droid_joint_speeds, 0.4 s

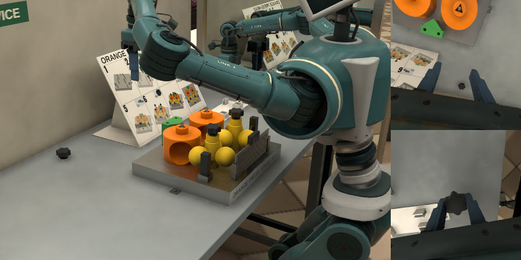R joints 106 50 -121 66 -73 78 6, 547 -420 59, -1 0 -100, 8 -100 0, 35. L joints 117 40 -93 85 -70 105 -130, 483 215 270, 0 0 -100, -4 100 0, 54. Torso joints 364. Base. Camera -269 1196 644, 47 -79 -40, -86 -52 1

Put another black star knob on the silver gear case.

[0.19, 0.04, 0.13, 0.80, -0.14, 0.07, -0.34, 1.00, 0.00, 0.00, 0.00, 0.00, 0.00, 0.00, 0.00, 0.51, 0.000, 0.000, 0.000, 0.000]
